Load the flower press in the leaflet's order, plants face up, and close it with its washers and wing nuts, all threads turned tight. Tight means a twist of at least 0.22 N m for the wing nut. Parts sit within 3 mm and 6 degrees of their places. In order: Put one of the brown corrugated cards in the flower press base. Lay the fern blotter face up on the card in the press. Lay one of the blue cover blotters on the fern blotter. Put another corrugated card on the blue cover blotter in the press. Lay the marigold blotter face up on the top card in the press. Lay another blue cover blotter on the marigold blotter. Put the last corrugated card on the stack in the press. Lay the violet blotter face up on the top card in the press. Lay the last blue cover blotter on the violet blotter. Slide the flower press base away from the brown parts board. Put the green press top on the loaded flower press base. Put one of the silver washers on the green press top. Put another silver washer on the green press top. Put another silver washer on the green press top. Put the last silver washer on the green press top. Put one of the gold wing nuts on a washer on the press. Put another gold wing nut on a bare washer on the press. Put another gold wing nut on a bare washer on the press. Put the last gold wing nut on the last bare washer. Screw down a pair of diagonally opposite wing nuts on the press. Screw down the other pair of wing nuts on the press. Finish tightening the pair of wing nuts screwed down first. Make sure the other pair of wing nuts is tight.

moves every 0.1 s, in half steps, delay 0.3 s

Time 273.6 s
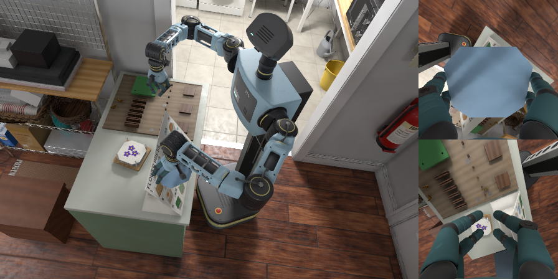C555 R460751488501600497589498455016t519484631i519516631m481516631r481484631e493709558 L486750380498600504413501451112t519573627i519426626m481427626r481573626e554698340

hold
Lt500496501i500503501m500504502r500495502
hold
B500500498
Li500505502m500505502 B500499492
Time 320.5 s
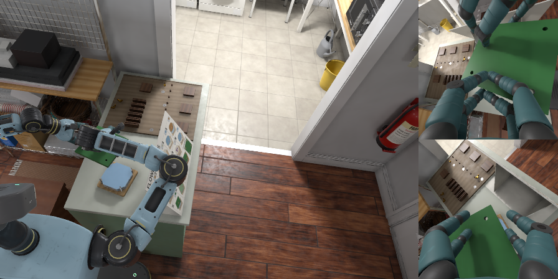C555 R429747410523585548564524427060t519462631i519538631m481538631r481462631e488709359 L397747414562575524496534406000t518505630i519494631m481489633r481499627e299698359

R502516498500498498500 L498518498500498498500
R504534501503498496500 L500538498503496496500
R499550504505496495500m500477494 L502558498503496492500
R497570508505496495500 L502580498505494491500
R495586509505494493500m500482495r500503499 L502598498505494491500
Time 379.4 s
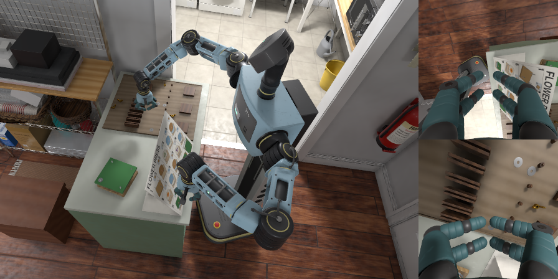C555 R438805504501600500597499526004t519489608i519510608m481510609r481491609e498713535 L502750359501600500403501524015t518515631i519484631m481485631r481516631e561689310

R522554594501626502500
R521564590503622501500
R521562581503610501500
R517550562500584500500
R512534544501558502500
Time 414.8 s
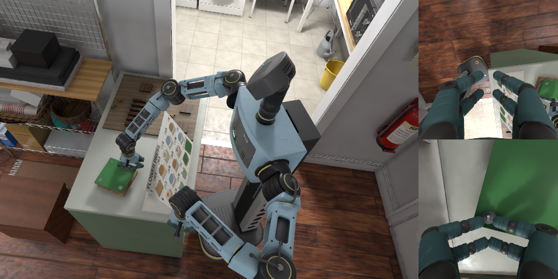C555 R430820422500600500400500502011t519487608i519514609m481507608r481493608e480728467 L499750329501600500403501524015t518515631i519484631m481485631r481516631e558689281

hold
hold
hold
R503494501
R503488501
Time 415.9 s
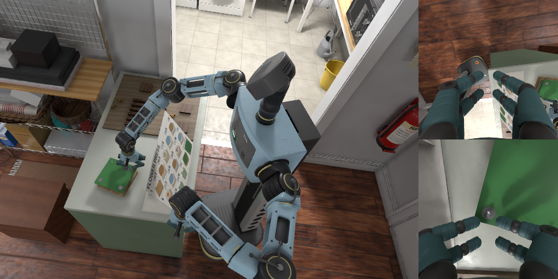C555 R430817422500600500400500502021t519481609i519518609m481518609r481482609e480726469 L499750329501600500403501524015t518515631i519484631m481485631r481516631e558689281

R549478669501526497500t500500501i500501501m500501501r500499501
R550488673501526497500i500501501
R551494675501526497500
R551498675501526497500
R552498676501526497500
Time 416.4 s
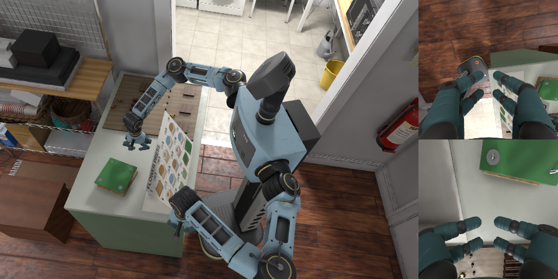C555 R436808446499600500401499514016t519483608i519516608m481516608r481484608e486717493 L499750330501600500403501524015t518515631i519484631m481485631r481516631e558689281

R552498676500526500500
R551498675500526500500
R552500674502526499500
R549504669502526499500
R548512662502526499500
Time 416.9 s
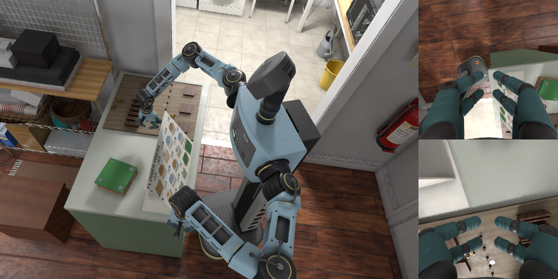C555 R446808480500600500405500532018t519483609i519517609m481517609r481483609e502712514 L499750330501600500403501524015t518515631i519484631m481485631r481516631e558689281

R545526653500524500500
R540540641501522502500
R536552627501520502500
R534556615503516501500
R528550597503514501500
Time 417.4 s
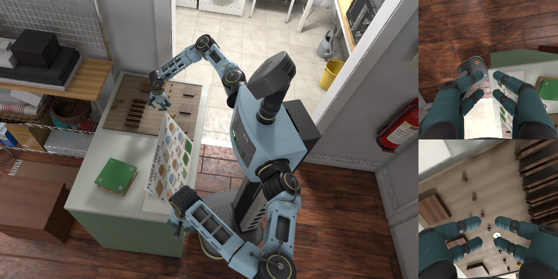C555 R455810513500600499412501548018t519483609i519517609m481517609r481483609e516709522 L499750330501600500403501524015t518515631i519484631m481485631r481516631e558689281

R522538573503510501500
R514524547
hold
R505504509501502502500
R503500501
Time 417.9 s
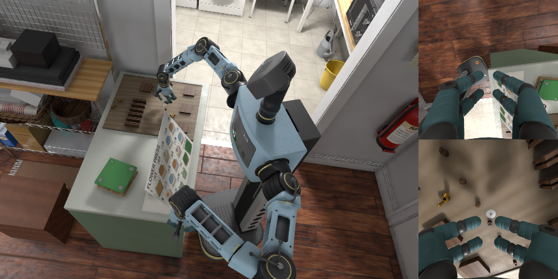C555 R461819534500600499418501557018t519483609i519517609m481517609r481483609e515712521 L499750330501600500403501524015t518515631i519484631m481485631r481516631e558689281

hold
hold
hold
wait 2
R502498496
hold
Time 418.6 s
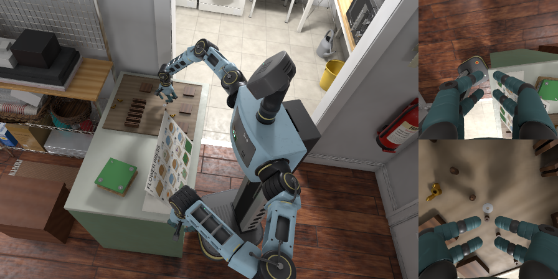C555 R462822538500600500419500559018t519483609i519517609m481517609r481483609e514713521 L499750330501600500403501524015t518515631i519484631m481485631r481516631e558689281

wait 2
R503516498
R504534500
R504550500e467532476
R502556499
R502546499
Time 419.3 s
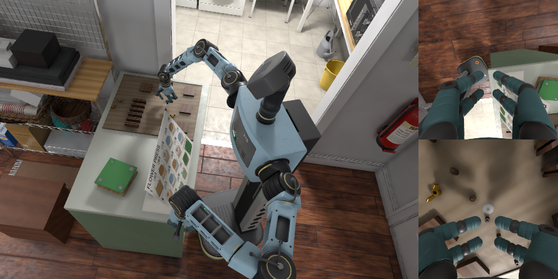C555 R462823538500600500419500559018t519483609i519517609m481517609r481483609e514713521 L499750330501600500403501524015t518515631i519484631m481485631r481516631e558689281

R500532500
R503518501
Rt500505500i500495500m500495500r500505500
hold
R502500499t500505500
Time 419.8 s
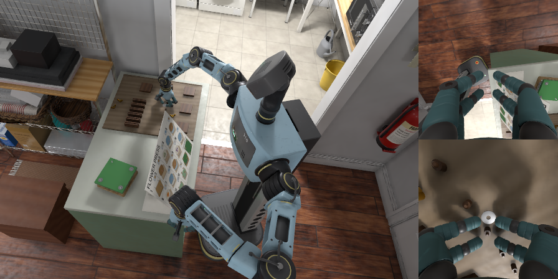C555 R462832538500600499419500559018t519483609i519517609m481517609r481483609e508720516 L499750330501600500403501524015t518515631i519484631m481485631r481516631e558689281

Rt500505500i500495500m500495500r500505500
Rt500500501i500500501r500505500
Rm500495501
Rt500500499i500500499m500495500r500505500
Rm500495500r500505500
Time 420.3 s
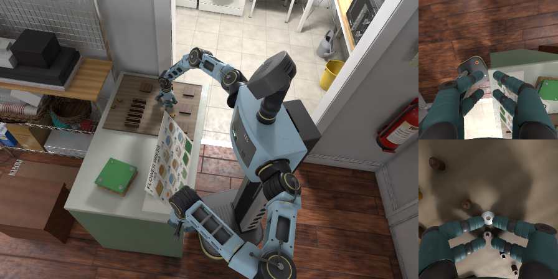C555 R462833538500600500419500559010t519487610i519513610m481511609r481489609e508721516 L499750330501600500403501524015t518515631i519484631m481485631r481516631e558689281

Rt500502499i500498499m500499499r500501499
Rt500503498i500495497m500498497r500502497
Rt500504498i500494497m500497497r500502497
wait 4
R502498499
R502494499
R502482499
R501464497
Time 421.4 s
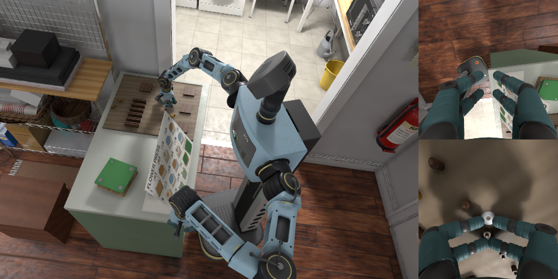C555 R462833538500600500419500559010t519487609i519513609m481506608r481494608e508721516 L499750330501600500403501524015t518515631i519484631m481485631r481516631e558689281

R495440491500498500500
R487416482
R465398460500492500500
R444388441500488500500
R423394422500484500500
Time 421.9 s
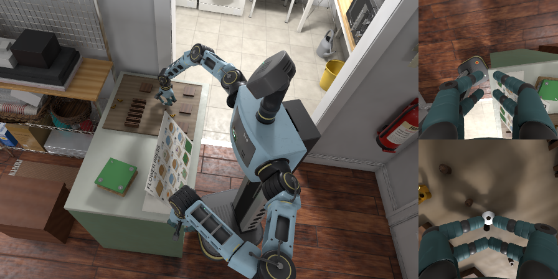C555 R461828538500600500419500558010t519488609i519513610m481506608r481494608e510717518 L499750330501600500403501524015t518515631i519484631m481485631r481516631e558689281

R413410412500482500500
R408438408500480500500
R411462409500480500500
R427482425500484500500
R447490443500490500500
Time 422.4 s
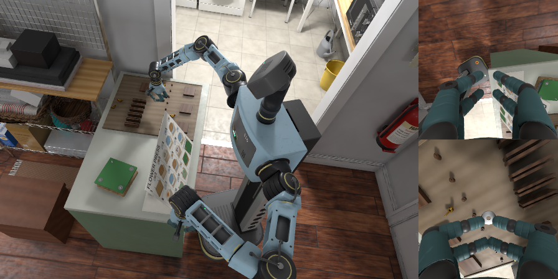C555 R449808525499600500414500551010t519488609i519513610m481506608r481494608e513709521 L499750330501600500403501524015t518515631i519484631m481485631r481516631e558689281

R471496466500494500500
hold
hold
hold
hold
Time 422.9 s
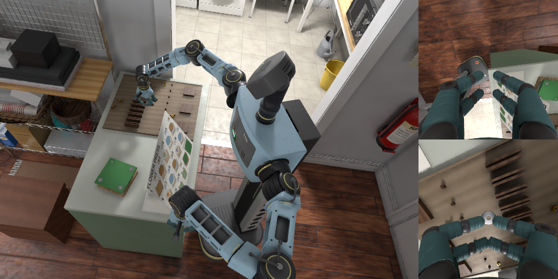C555 R436805513500600500410500543010t519488609i519513610m481506608r481494608e504712515 L499750330501600500403501524015t518515631i519484631m481485631r481516631e558689281

B500500501
B500500509
B499501523
B497502538
B496502552
B496503562
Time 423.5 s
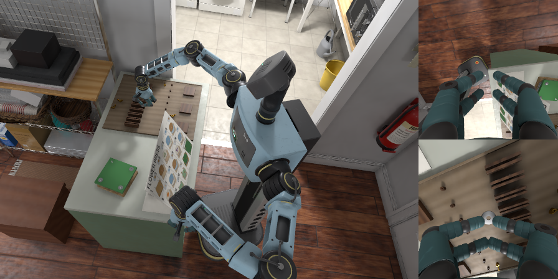C555 R435805511500600500409500542010t519488609i519513610m481506608r481494608e502712513 L499750329501600500403501523015t518515631i519484631m481485631r481516631e559689281

B496503568
Ri500493495m500498498 B496503569
B496503567
B496503560
B497502549
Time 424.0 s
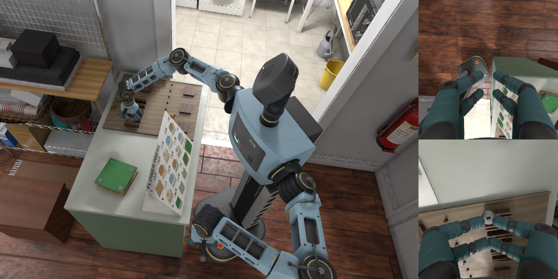C555 R421805485500600500403500526010t519488609i519513610m481506608r481494608e485712496 L516750316501600500400501506015t518515631i519484631m481485631r481516631e587689280

B498501535
B499501520
hold
hold
hold
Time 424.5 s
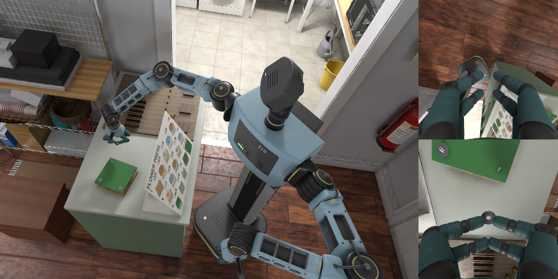C555 R410804446500600500400500503010t519488609i519513609m481506608r481494607e471712475 L541750304500600500401500483015t518515631i519484631m481485631r481516631e615689284

hold
hold
hold
R492516467
R479534436
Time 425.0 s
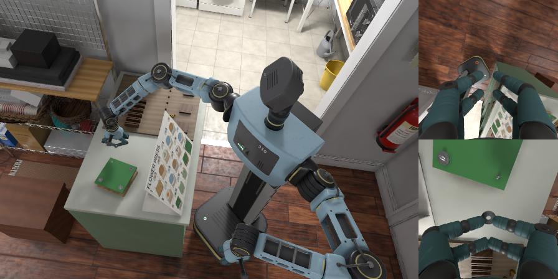C555 R410805444500600500400500502010t519488609i519513609m481506608r481494607e470712474 L542750304501600500402501482015t518515631i519484631m481485631r481516631e616689284

R472546417
R475546418
R485534443
R494518468
hold
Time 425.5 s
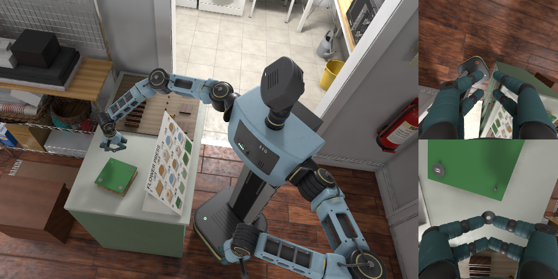C555 R408808439500600500400500502010t519488609i519513609m481506608r481494607e467716466 L542750304500600500402500482015t518515631i519484631m481485631r481516631e616689284

R502500498500500502500
hold
hold
hold
hold
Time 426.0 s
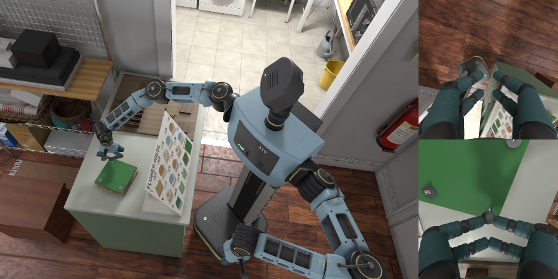C555 R405813430500600500400500502010t519488609i519513609m481506608r481494607e465720458 L542750304501600500402501482015t518515631i519484631m481485631r481516631e616689284

R502500500
R502504500
R502508500
R502512500
R502512500
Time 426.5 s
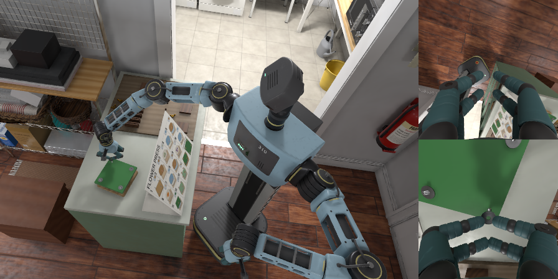C555 R405814430500600500400500502010t519488609i519513609m481506608r481494607e465720457 L542750304501600500402501482015t518515631i519484631m481485631r481516631e616689284

R502514500
R502512500
R502514500
R502514500
R502514500
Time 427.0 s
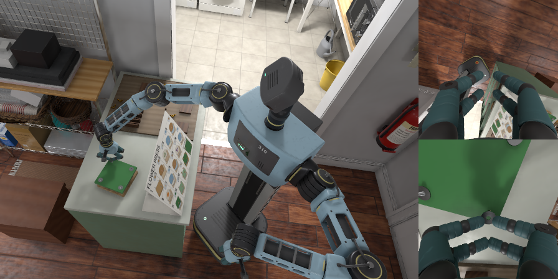C555 R404816430500600500400500502010t519488609i519513609m481506608r481494607e465721456 L542750304501600500402501482015t518515631i519484631m481485631r481516631e616689284

R502512502
R502512500
R502510500
hold
hold
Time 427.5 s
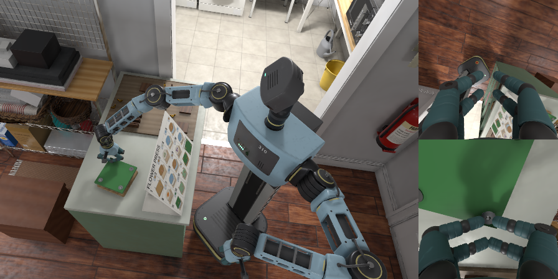C555 R404819430500600500400500502010t519487609i519513609m481506608r481494607e466724453 L542750304501600500402501482015t518515631i519484631m481485631r481516631e616689284

hold
hold
Rt500502499i500495497m500498499
Rt500501500i500498499m500499500r500501500
Rt500499500i500501500m500501500r500499500
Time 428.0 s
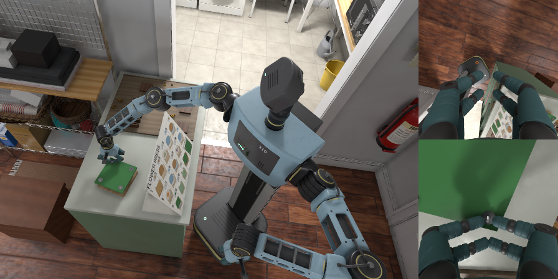C555 R404821430500600500400500502010t519487609i519513609m481506608r481494607e466725452 L542750304501600500402501482015t518515631i519484631m481485631r481516631e616689284

Rt500497500i500504500m500503500r500497500
Rt500494500i500506500m500505500r500495500
Rm500510501r500490501
Rm500509501r500491501
R504498502t500498500i500501500
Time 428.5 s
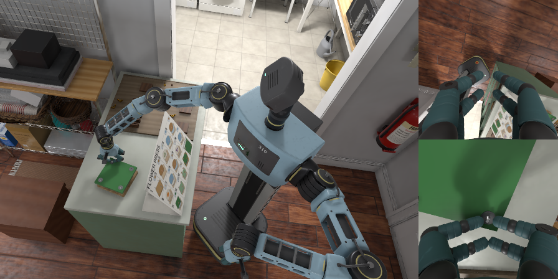C555 R404821430500600500400500502013t519485610i519515609m481508608r481492608e466725452 L542750304501600500402501482015t518515631i519484631m481485631r481516631e616689284

hold
Rm500502500r500498500
hold
R502490500
R504480500
R510456499500508500500t500501500
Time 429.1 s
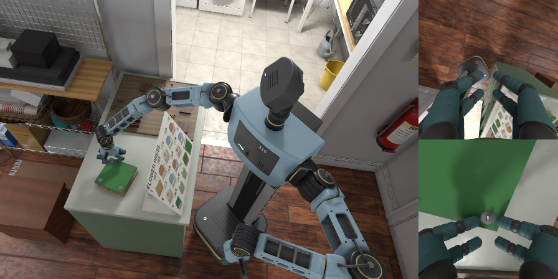C555 R404821430500600500400500502022t519481609i519519609m481518609r481482609e466725452 L542750304501600500402501482015t518515631i519484631m481485631r481516631e616689284

R520434496500520500500
R541424489500550500500
R564424481500582500500
R584440474500606500500
R591458471500616498500
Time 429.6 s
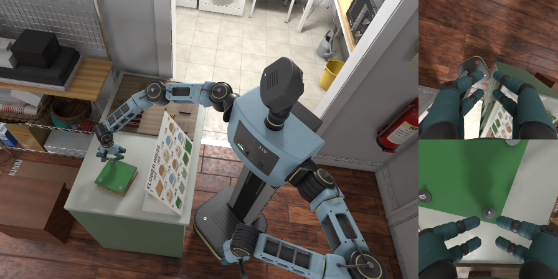C555 R405815430500600500400500505021t519481609i519519609m481519609r481481609e466721457 L542750304501600500402501482015t518515631i519484631m481485631r481516631e616689284

R582476475500602498500
R564488481498580498500
R539494487498550498500
R521498494500526498500
hold
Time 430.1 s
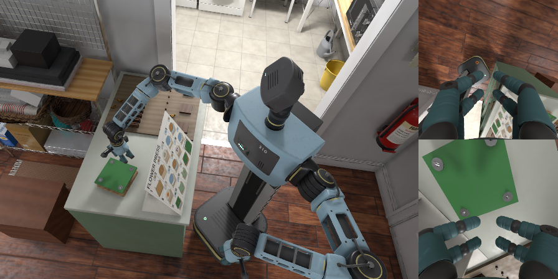C555 R419805425499600501423499563021t519482609i519519609m481519609r481481609e469712470 L542750304501600500402501482015t518515631i519484631m481485631r481516631e616689284

hold
hold
hold
Rt500499500
Rt500494507i500505507m500505507r500495507
Rt500481518i500520519m500520519r500480519
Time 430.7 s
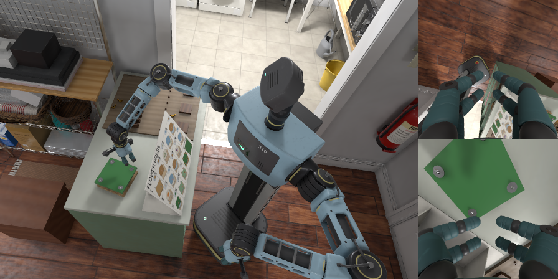C555 R424804424500600500439500579021t519482609i519519609m481519609r481481609e469711472 L542750304501600500402501482015t518515631i519484631m481485631r481516631e616689284

Rt500466521i500536522m500537522r500464522
Rt500461514i500537515m500537515r500463515
Rt500474505i500530505m500530505r500470505
Rt500486500r500483500
Rt500495499
hold
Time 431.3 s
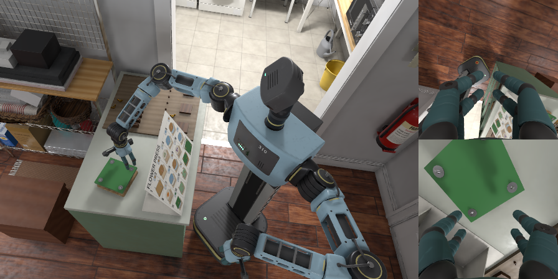C555 R424804424500600500439500579096t519442632i519554632m481554632r481446632e469711472 L542750304501600500402501482015t518515631i519484631m481485631r481516631e616689284

B499499499
B494493490
R502498502 B484482473
B474471457
B468464448
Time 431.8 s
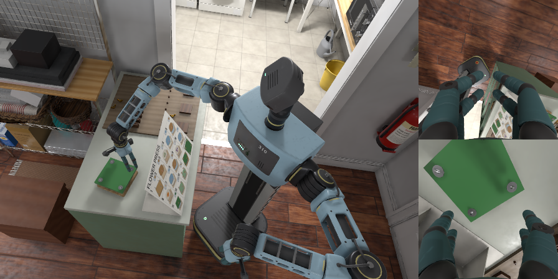C555 R424804424500600501439500579112t519434631i519566631m481566631r481434631e469711472 L542750304501600500402501482015t518515631i519484631m481485631r481516631e616689284

B467464447
B473470456
B483481472
B493491487
B495489485
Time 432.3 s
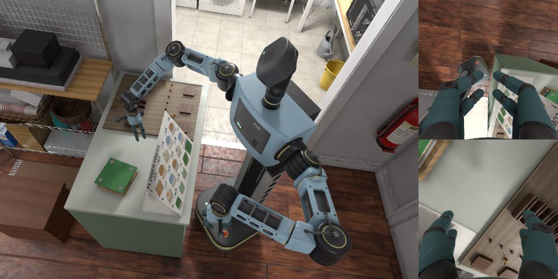C555 R430805475500600500453500588112t519434631i519566631m481566631r481434631e482711509 L527749336501600499400501499015t518515631i519484631m481485631r481516631e598689300

B491476471
B486463456
B483457448
B482457449
B485464459
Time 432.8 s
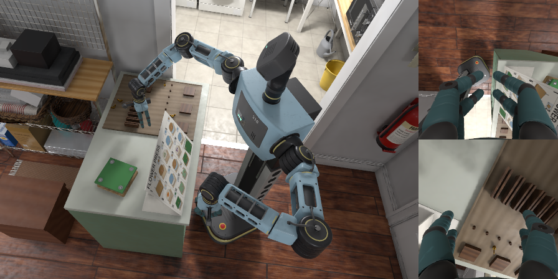C555 R435803490500600502459498591112t519434631i519566631m481566631r481434631e490711529 L520751344500600502400500506015t518515631i519484631m481485631r481516631e587689311

B491478474
hold
R501492478503500501500
hold
hold
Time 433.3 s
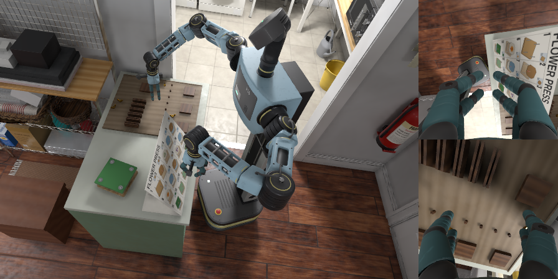C555 R444805540500600499475501597112t519434631i519566631m481566631r481434631e505711564 L506749384501600499403501523015t518515631i519484631m481485631r481516631e566689333

hold
hold
hold
hold
hold
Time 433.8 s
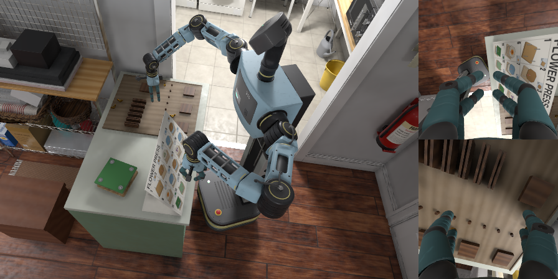C555 R444804537500600500475500597112t519434631i519566631m481566631r481434631e506711564 L506750380501600500403501523015t518515631i519484631m481485631r481516631e566689333

hold
hold
hold
R517500490t500510500i500491500m500491500r500510500
R534500471t500512500i500488500m500488500r500512500
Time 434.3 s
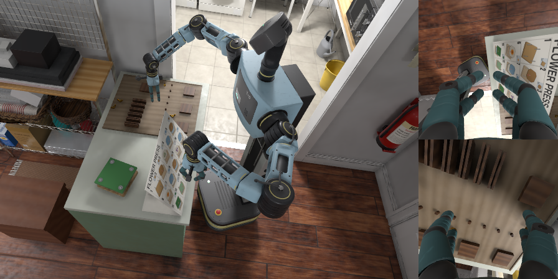C555 R444804537500600500475500597112t519434631i519566631m481566631r481434631e506711564 L506750380501600500403501522015t518515631i519484631m481485631r481516631e566689333

R564502447t500511500i500489500m500489500r500512500
R589508426t500511500i500490500m500490500r500511500
R604520417t500511500i500489500m500489500r500511500
R605532414t500511500i500489500m500489500r500511500
R596540422t500511500i500490500m500490500r500511500
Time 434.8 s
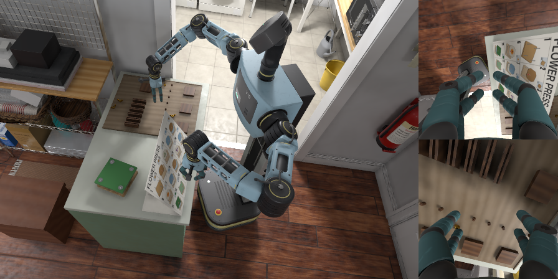C555 R450805533500600500475500597092t519446631i519554632m481555632r481446631e507711565 L506750380501600500403501522015t518515631i519484631m481485631r481516631e566689333

R585544431t500511500i500490500m500490500r500511500
R566538446497502499500t500512500i500489500m500489500r500511500
R548528463t500512500i500489500m500489500r500511500
R527514480t500512500i500489500m500489500r500512500
Rt500512500i500488500m500488500r500512500
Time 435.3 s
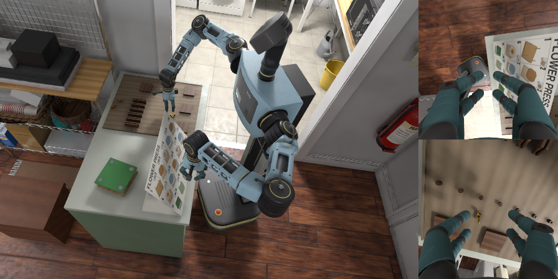C555 R468812517500600501475499597060t519464631i519540632m481540632r481462631e509713566 L506750380501600500403501522015t518515631i519484631m481485631r481516631e566689333

Rt500506499i500487499m500487499r500512499
Rt500505499i500493499m500494499r500506499
Rt500502500i500494500m500494500r500505500
R503500501t500503500i500496499m500496499r500503499
Rt500506498i500491497m500491497r500508497
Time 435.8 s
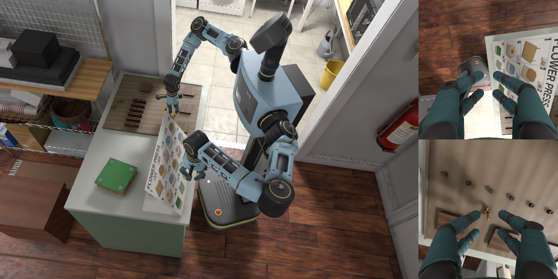C555 R473814514500600500476500597027t519480631i519523631m481523631r481478631e508714565 L506750380501600500403501522015t518515631i519484631m481485631r481516631e566689333

Rt500501499i500497499m500497499r500502499
Rt500498501i500500501m500500501r500500501
R501500502
hold
R503500501
hold
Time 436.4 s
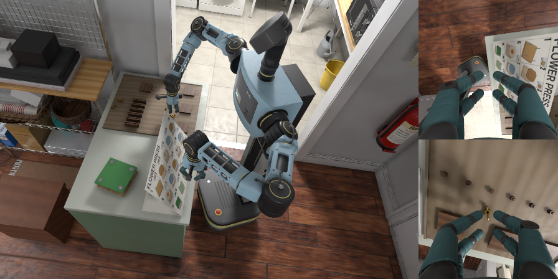C555 R473814514500600500476500597017t519484630i519516630m481517630r481483630e508714565 L506750380501600500403501522015t518515631i519484631m481485631r481516631e566689333

hold
R503518498500496500500
R502536496500494500500
R502552496
R502556499501496502500
R502548499e480518477
R502534499
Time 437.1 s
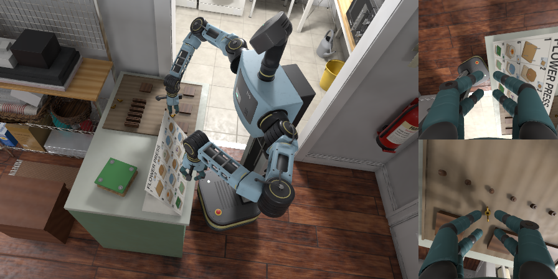C555 R473817514500600500474500597020t519481631i519518631m481518631r481482631e507715564 L506750380501600500403501522015t518515631i519484631m481485631r481516631e566689333

R502518499
Rt500506500i500494500m500494500r500505500
R503502501500500500500
Rt500506500i500494500m500494500r500505500
Rt500506500i500494500m500494500r500505500
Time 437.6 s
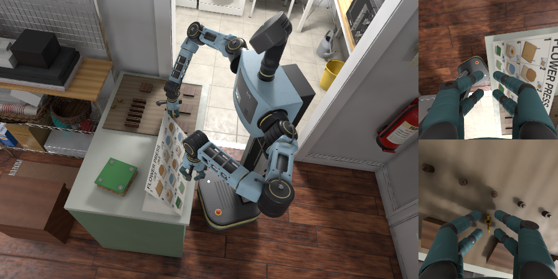C555 R473826514500600500473500596020t519481631i519518631m481518631r481482631e504719561 L506750380501600500403501522015t518515631i519484631m481485631r481516631e566689333

Rt500506500i500494500m500494500r500505500
Rt500506500i500494500m500494500r500505500
Rt500505500i500495500m500494500r500505500
Rt500501499i500499499r500505500
R502498499t500505498i500493497m500495498r500505498
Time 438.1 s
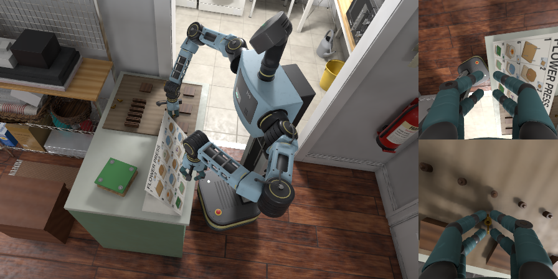C555 R473826514500600500473500596003t519491632i519510631m481510631r481489631e504719560 L506750380501600500403501522015t518515631i519484631m481485631r481516631e566689333

R502494499t500509496i500487494m500489494r500510495
R502486499t500512494i500482491m500483490r500516491
R500466500i500481490
R495446499500506500500m500485492
R474426494500524500500t500508496i500487494m500490495r500510495
